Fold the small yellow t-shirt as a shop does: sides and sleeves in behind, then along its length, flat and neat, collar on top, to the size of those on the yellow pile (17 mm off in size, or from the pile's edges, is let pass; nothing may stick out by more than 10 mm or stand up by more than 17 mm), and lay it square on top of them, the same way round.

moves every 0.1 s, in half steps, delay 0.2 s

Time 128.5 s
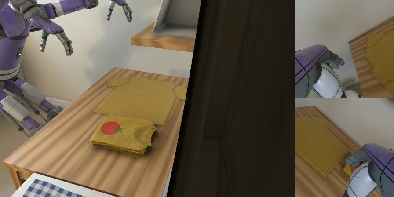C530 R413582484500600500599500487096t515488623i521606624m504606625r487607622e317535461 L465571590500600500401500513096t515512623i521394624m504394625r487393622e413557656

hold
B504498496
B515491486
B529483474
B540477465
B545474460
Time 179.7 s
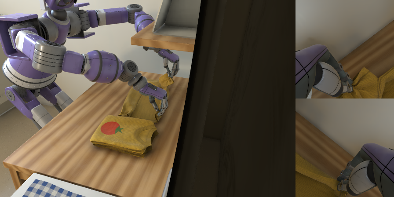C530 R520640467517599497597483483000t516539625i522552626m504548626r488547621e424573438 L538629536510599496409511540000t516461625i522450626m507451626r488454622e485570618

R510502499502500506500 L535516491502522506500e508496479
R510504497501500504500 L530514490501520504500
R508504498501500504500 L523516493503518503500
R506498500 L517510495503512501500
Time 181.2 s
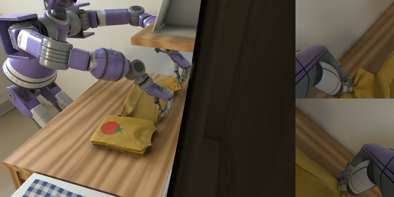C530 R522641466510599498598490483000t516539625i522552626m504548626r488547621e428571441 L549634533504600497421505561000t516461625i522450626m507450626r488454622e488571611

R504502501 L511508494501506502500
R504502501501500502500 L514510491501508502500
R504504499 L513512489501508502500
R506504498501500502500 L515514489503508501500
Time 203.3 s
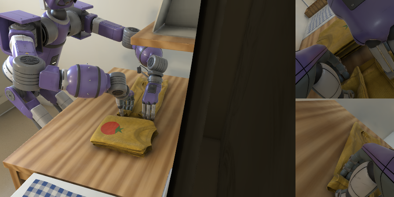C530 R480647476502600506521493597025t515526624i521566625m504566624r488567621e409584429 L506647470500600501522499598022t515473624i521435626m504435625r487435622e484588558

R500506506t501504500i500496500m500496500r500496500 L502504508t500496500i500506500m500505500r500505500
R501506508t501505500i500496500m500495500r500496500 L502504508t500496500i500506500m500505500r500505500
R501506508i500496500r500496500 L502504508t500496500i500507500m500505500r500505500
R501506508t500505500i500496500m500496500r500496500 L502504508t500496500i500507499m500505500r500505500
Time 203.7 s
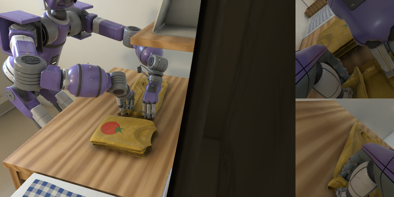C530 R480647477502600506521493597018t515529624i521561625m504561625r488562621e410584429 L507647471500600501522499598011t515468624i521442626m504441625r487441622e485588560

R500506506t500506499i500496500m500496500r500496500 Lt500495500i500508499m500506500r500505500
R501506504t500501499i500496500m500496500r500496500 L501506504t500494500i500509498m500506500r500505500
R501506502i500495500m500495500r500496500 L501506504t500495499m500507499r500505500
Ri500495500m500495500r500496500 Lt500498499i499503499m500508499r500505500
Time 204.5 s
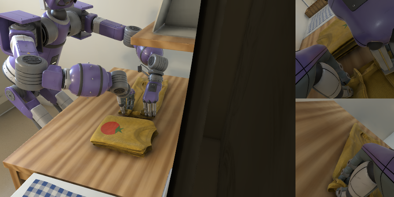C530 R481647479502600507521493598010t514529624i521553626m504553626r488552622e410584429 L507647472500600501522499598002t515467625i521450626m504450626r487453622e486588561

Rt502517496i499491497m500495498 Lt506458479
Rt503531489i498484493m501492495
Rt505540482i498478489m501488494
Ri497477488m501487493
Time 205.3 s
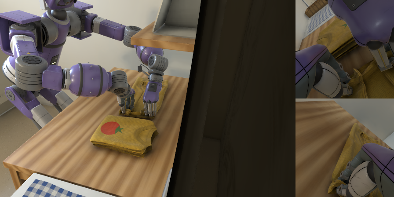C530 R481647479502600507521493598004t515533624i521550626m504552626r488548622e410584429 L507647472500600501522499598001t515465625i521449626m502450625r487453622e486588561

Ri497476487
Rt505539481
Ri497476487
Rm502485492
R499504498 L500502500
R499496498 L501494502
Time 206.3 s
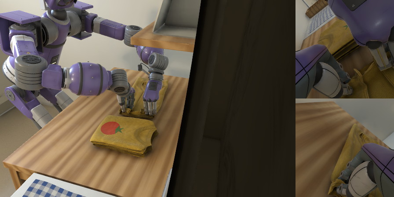C530 R480644479502600506521494598003t515533624i521550626m505551627r488547622e410582429 L507644472500600500522500598001t515465625i521449626m502450625r487453622e486586562

R502472506498500501500 L502472506498500501500
R502470508496500501500e504476501 L502470508496500501500
R503466510e507474502 L504468511
R502466512496500501500 L502468514498500501500
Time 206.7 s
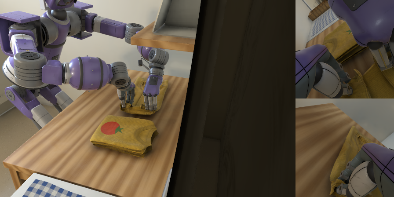C530 R481638480501600504521496598003t515533624i521550626m505551627r488547622e411579429 L507638474500600498522502598001t515465625i521449626m502450625r487453622e487584565

R502468514 L502466514498500501500
R504466518496500501500 L503466516496500501500
R505466522 L507466521
R507464523496500501500 L506464525496500501500e509480529
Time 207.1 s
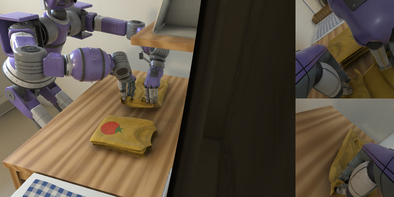C530 R481631483500600501521499598003t515533624i521550626m505551627r488547622e412574430 L508631477499600496521504598001t515465625i521449626m502450625r487453622e489581570

R506466525496500501500 L506466525e507478529
R507466529496500501500 L507468529496500501500
R508466533496500501500 L508466533
R508468537496500501500e522474516 L507468536497500503500
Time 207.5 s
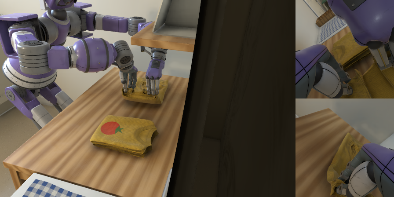C530 R483623489500600498521502598003t515533624i521550626m505551627r488547622e416570432 L509623482499600494521506597001t515465625i521449626m502450625r487453622e491577577

R508470539496500501500e523470518 L508470539497500503500
R511472541496500501500 L512472543496500501500
R512474544496500499500 L512474544496500501500
R511476547496500499500 L511476547496500501500
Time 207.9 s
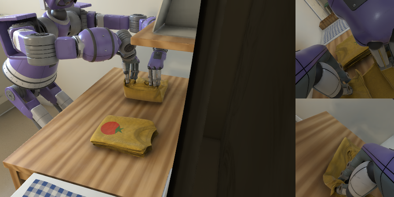C530 R485616497499600495521505598003t515533624i521550625m505551627r488547622e421565436 L511616491498600491521509597001t515465625i521449626m502450625r487453622e491575585

R511482549494500502500 L511482549496500501500
R511484549 L511484549496500501500e496496547
R512488551496500501500 L512488551496502501500e495498544
R512490551496500499500 L513492553e493502544
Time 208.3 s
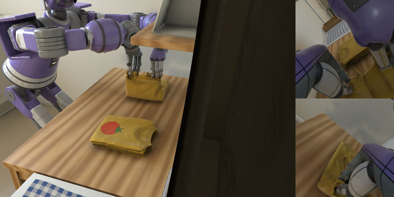C530 R487612508498600491521509597003t515533624i521550625m505551627r488547622e428561442 L513612501497599488521513597001t515465625i521449626m502450625r487453622e491575595

R513494553496500499500 L513496553496500501500e493504544
R513500553494500502500 L513498553e491506545
R513502553494500502500 L515500552496500501500e491504543
R513506553496500501500 L513506553496500501500
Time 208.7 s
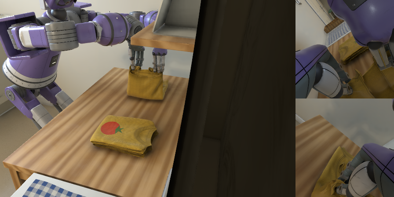C530 R490610519497599488521513597003t515533624i521550625m505551627r488547622e435557451 L516610512497599485521515596001t515465625i521449626m502450625r487453622e489575605

R511508549496500499500e526488542 L512510551496500501500
R511512549496500499500 L512512551496500501500
R511516547496500501500 L513514546496500501500
R510520545496500501500 L512520544496500501500
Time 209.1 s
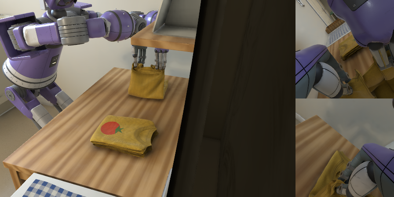C530 R492612530497599484521516596003t515533624i521550625m505551627r488547622e441556460 L519612524496598482521518596001t515465625i521449626m502450625r487453622e487577614

R511520541496500499500 L511522541496500501500
R508524539496500501500 L508524539
R508526537496500501500 L508524537498500501500
R508528533496500499500e516506537 L509528535496500501500
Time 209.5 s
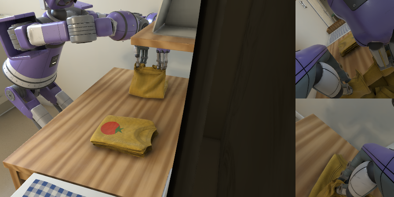C530 R494617539496598481521519596003t515533624i521549625m505550627r488547622e446558469 L521617533496598479521521595001t515465625i521449626m502450625r487453622e484580620

R508528531496500499500e514502537 L508528531496500501500
R507528529496500501500e512512532 L507528527496500501500
R505528523496500501500e514528525 L506528525
R504530520496500501500e511538522 L505530522496500501500
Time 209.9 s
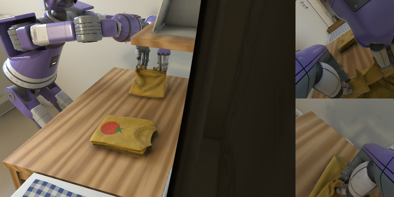C530 R496623546495597478521523595003t515532624i521549625m505550627r488547622e449560477 L522623540495597477521524595001t515465625i521449626m502450625r487453622e482584624

R504530518496500499500e510538518 L504532518
R505530515e509540516 L505530515498500501500
R502530514496500501500e507540517 L502530512498500501500
R503526510e504530513 L503526510
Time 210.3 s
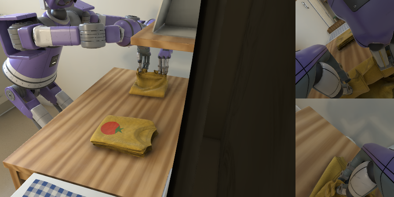C530 R497630550495597475521525595003t515532624i521549625m505550627r488547622e451568481 L523630544494597475521526594000t515465625i521449626m502450625r487453622e480587626

R501528508498500501500e504526511 L503528510498500501500
R502524506497500499500e504520511 L502524506496500501500
R502524506496500499500e501522510 L501524504
R501522504e504522511 L501522504498500501500
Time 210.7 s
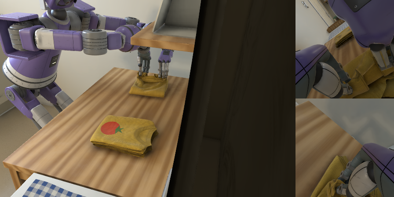C530 R497635552494596473521527594003t515532624i521549625m505550627r488547622e452574484 L524635546494596473521528594000t515465625i521449626m502450626r487453622e479589627

R501520502498500501500e499522504 L501520502498500501500
R500518500498500501500e499520504 L500516500
R500514500e499514503 L500512500
Re501508502
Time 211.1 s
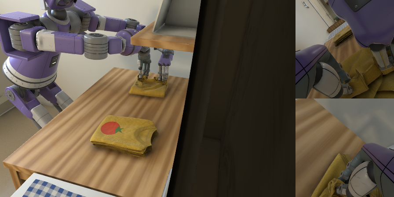C530 R497640552494596472521529593003t515532624i521549625m505550627r488547622e452579485 L524639546493596472521529593000t515465625i521449626m502450626r487453622e479591626

hold
hold
hold
hold
R500500500
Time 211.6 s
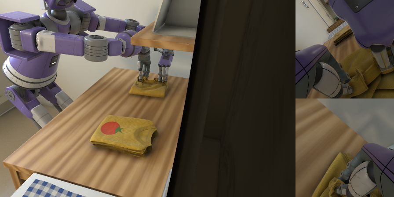C530 R497640552494596471521529593003t515532624i521549625m505550627r488547622e452580486 L524640546493596472521529593000t515465625i521449626m502450626r487453622e479591626

hold
hold
hold
hold
L500500500498500501500
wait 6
R499500503
R499502504e499512503 L498502501
R498502507e499516504 L496502501
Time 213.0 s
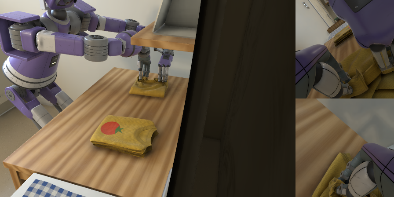C530 R497640552494596471521529593003t515532624i521549625m505550627r488547622e452580486 L524640546493595471521530593000t515465625i521449626m502450626r487453622e479591626

R498502507e500514506 L497504503
R496502508 L495504504
R496504508 L494504502
R496502508
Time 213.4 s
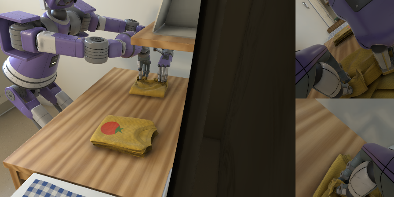C530 R497641554494596471521529593003t515532624i521549625m505550627r488547622e452583487 L523641546493595471521530593000t515465625i521449626m502450626r487453622e478591627

L498502501
R499500503
hold
hold
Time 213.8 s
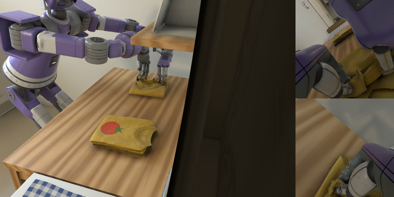C530 R496641555494596471521529593003t515532624i521549625m505550627r488547622e452583487 L523641547493595471521530593000t515465625i521449626m502450626r487453622e478592628

hold
Rt505539482i497477488m501486492 L501500502502500499500t505460480m503511494
R501500502t503528489i498487494m500494495r499506501 Lt503472487i498514493m502504496r500494500
R501500504502500499500t501508497i500507500m500509499r500510500 L501500504502500499500t501494496i499497499m501491499r500487500
R501500504504500501500t500495500i500511499m501516499r499522502 L502500508504500499500t500508499i500486499m499485499r500483501
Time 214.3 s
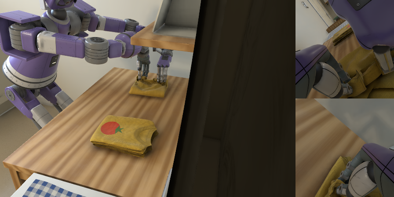C530 R496641555494596471521529593003t515532624i520550625m503550626r488548622e452583487 L523641547493596472521529593001t515464625i521448626m505449626r487452622e478591628

R501500504506500500500t501492500i503517500m501517499r500516500 L503500510506500498500t501512500i502487499m500485500r501489500
R501500504506500498500t501489501i502515499r500510499 L502498508506500498500t500513501i502485499m500489500r500491500
R501500502506500498500t500494501i501509500m500504500 L502498508506500498500t500506501i501494500m500496501r500495499
R501498502508500498500t500499500i500501500 L501500508506500498500t500501500i500499500
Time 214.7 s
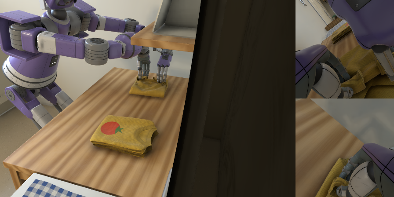C530 R497641556494597475521526594025t515527624i521566625m504568625r487567622e452584487 L523641549495597475521525594025t515473624i521434625m504433625r488436622e478591628

R501498502508500498500t500501500 L500500506508500499500t500499500m500501500r500498500
R501500502506500498500m500499500 L501498504508500499500
R500496500508500499500 L500494500508500498500
R499490498508500499500 L499490498508500498500
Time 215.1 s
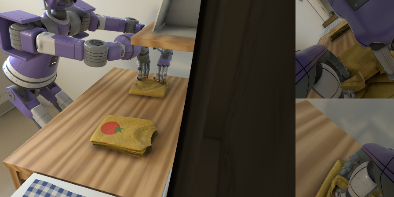C530 R497641557496598480521521596027t515526624i521568625m504568625r487567621e452585484 L524641550495598480521520596027t515474624i521433625m504432625r488432622e478589628

R499482498508500498500 L501482497508500498500
R499476498510500497500 L502476499510500497500
R501472497510500499500 L500472500510500499500
R501472497510500499500 L499472498510500499500
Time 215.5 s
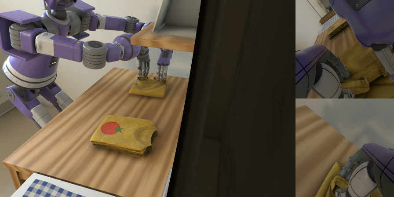C530 R497637557497599487521514597027t515526624i521567625m504568625r487567621e451585481 L524637550497599487521514597026t515474624i521433625m504432625r488432622e479587628

R500472500510500497500 L499472498510500497500e507476496
R499474498508500498500 L499474498508500498500
R499480498506500498500 L499480498506500500500
R500488500 L501486497
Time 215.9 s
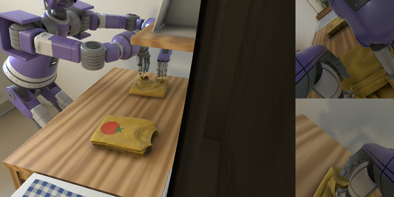C530 R497631557499600493521507597027t515526624i521567625m504568625r487567621e450585477 L524631550499600494521507597026t515474624i521433625m504432625r488432622e480582627

hold
R500498500 L500498500
hold
hold
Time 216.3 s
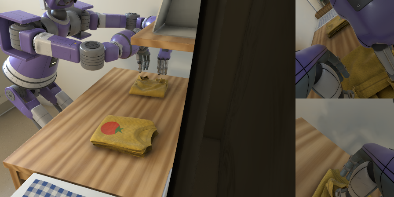C530 R497630557499600495522505598027t515526624i521567625m504568625r487567621e450585477 L524630550498600495522505598026t515474624i521433625m504432625r488432622e481582626

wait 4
R501502496504500501500 L499502496502500499500
R501502489506500500500 L497502490504500499500
R500504479508500498500 L494504481506500498500
R498506473511500496500e483512461 L492506475510500497500
R497510465516500497500 L488508470511500496500
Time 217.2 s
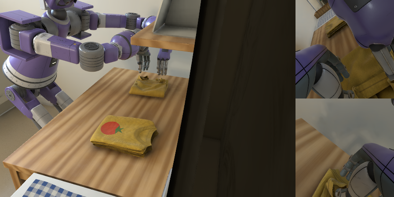C530 R497630555499600498522502598027t515526624i521567625m504568625r487567621e449586474 L523630549499600497522503598026t515474624i521433625m504432625r488432622e481581625

R498510461516500497500 L487508466511500496500
R498512461516500497500 L486510464512500498500
R499512463516500497500 L489512466512500498500
R499514465516500497500 L490514468510500497500
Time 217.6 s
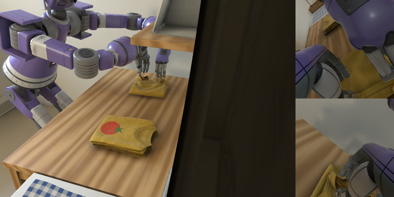C530 R497632548502600509521491597027t515526624i521567625m504568625r487567621e443592464 L521632542501600505522495598026t515474624i521433625m504432625r488432622e484581619

R499512471514500498500 L490512474510500497500
R499514477510500497500 L491512480508500498500
R500512485506500498500 L496512487504500499500
R500516494 L498514494e504496492
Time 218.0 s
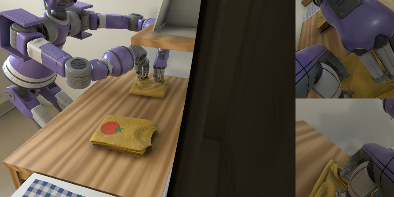C530 R496635541504598520521480596027t515526624i521567625m504568625r487567621e438598458 L519634536503599513521486597026t515474624i521433625m504432625r488432622e486581614

R501516497 L499516498e501500497
R500518500 L500518500
R498520501 L501522502
R498522501 L500522500
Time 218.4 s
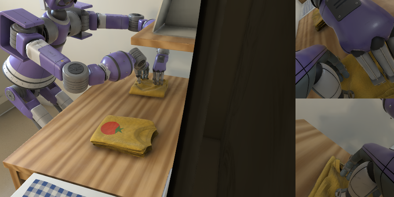C530 R496638540505598522521478595027t515526624i521567625m504568625r487567621e437600458 L518638535503599514521485597026t515474624i521433625m504432625r488432622e487581613

R500522500 L500522500
R500520500 L500520500
R500518500 L500516500
R500512500 L500512500
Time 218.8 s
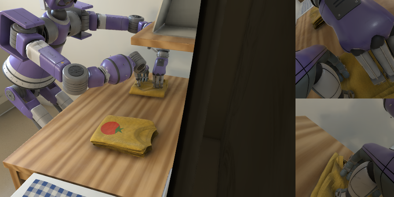C530 R496642540505598521521478595027t515526624i521567625m504568625r487567621e436603458 L519642535503599514521485597026t515474624i521433625m504432625r488432622e487584613

R500508500 L500508500
hold
hold
Li500499501
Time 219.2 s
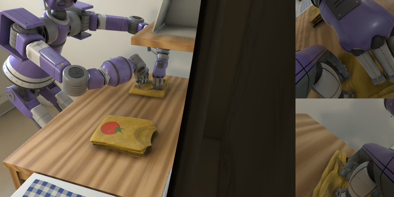C530 R496645540505598521521478595027t515526624i521567625m504568625r487567621e436604458 L518645535503599514521485597026t515474624i521433625m504433625r488432622e487584612

hold
Lm499500501
hold
hold
hold
hold
Li500498500
Rt499500501 Lm501499500
hold
hold
Rt500499500i500499500
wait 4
Ri500501500
Lm499499500
Rt500499500
hold
hold
hold
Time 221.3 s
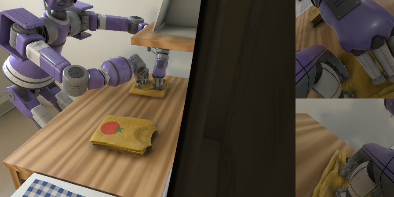C530 R496645540505598521521478595027t515526624i521567626m504568625r487567621e436604459 L518644535503599514521486597026t515474624i521433625m504432625r488432622e487584613

Rt500499500i500500501
hold
Rt500497500i500502500m500502500r500502500 Lt500502500i500496500m500497501r500498500
R501502504498500501500t500490500i500508500m500507500r500508500 L501502502t500508500i499489500m501490501r500492500
R502502506494500502500t500483499i500516499m500512500r500512500e510486505 L502502506496500501500t500513500i499482499m501483500r500488500
R502502508494500502500t501476499i500523499m500516500r500514501 L502502508t500517500i499476499m501476499r500487500
R502502508494500502500t501470498i500520499m500518500r500516500 L502502508496500501500t500518500i500472498m501472498r500484500
R502504506494500502500t501468497i500516500m500518500r500518500 L502502506496500501500t500519500i500472496m501470496r500482500
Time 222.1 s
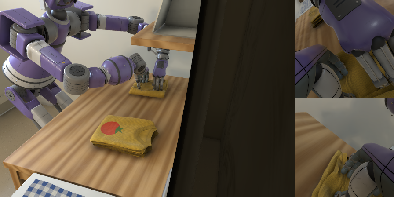C530 R497644541504598519521481596051t515515624i521582625m504579625r487579622e437602460 L519644536503599512521487597052t515485624i520417625m504418625r488421622e486585614

R501504504t501468494i500513500m500518500r500517499 L502504506t500518499i500475495m500470495r500482499
R502504506496500501500t501473491i500509500m500516500r500514500 L502504508498500501500t500516499i500478492m500474495r500481499
R502504506496500501500t501482492i500506500 L501502508i501489495r500485498
R502502508t500492495i500504499r500507500 L500502506498500501500i501499498m500493499r500486498
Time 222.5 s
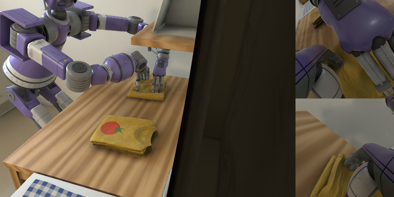C530 R497645542503599515521485597096t516478619i521602625m504601626r487600622e439600461 L519645537502599510522490597096t515508624i520384619m505383621r488398621e485585616

R502502508498500501500t499500500i500502499 L502500506i501509505m499501502
R500500506t499506503 L502500506498500501500i501511505m499506503
R500500506497500499500t499510505 L502500508i500510504m499510504r500500501
R502500508497500499500t500512505 L502500508i500509503m500511504r500506502
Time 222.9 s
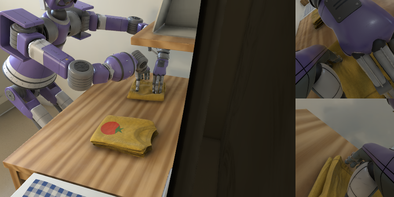C530 R497645544502599513521487597096t516472615i521605624m504606625r487606622e440600463 L519645539502600508522492597096t515513623i521388622m504378621r488385619e485586617

R502500508498500501500t500512505 L502502508500500500500i500506502m500511503r500508502
R502500508498500501500t500511504 L502502506498500501500i500504502m500510503
R502500508498500501500t500509503 L502502506m500509502
R502500508498500501500t500509503 L502502508m500508501r500501500
